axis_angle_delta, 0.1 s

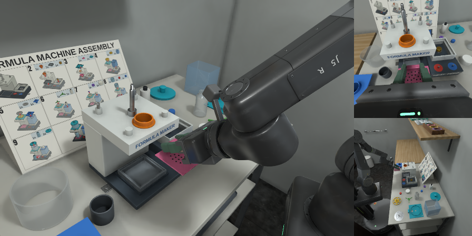R 461 132 174, 79 -22 -57, -27 -96 0, 35. Base. Camera 286 524 516, 34 -77 -54, -88 -46 9

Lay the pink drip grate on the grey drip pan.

position: 1.0 0.6 2.1; rotation: -0.04 0.03 1.00 1.6; gripper: 2.3
base: 0.0 0.0 0.0
